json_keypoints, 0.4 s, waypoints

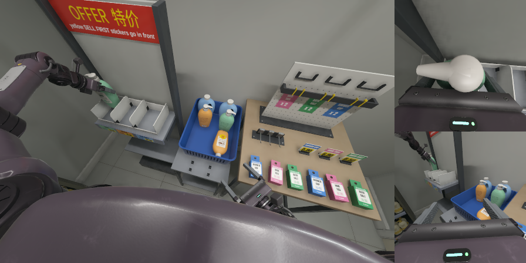R 295 -107 332, 70 69 -18, 70 -71 0, 110. L 610 635 379, 58 -5 -81, -9 -100 0, 102. Base. Camera 125 17 867, 54 10 -84, 19 -98 0
{"right": {"points": [211.1, -189.8, 352.9, 249.2, -60.4, 332.1, 340.7, -152.7, 331.8]}, "left": {"points": [539.9, 641.4, 476.8, 604.2, 573.9, 379.5, 615.0, 695.9, 379.1]}, "base": [0.0, 0.0, 0.000]}

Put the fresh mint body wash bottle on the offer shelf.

{"right": {"points": [210.2, -190.8, 352.8, 248.4, -61.4, 332.2, 339.9, -153.7, 331.8]}, "left": {"points": [539.7, 639.4, 477.3, 604.5, 576.9, 380.1, 614.5, 689.0, 379.8]}, "base": [-0.6, -0.5, 0.000]}
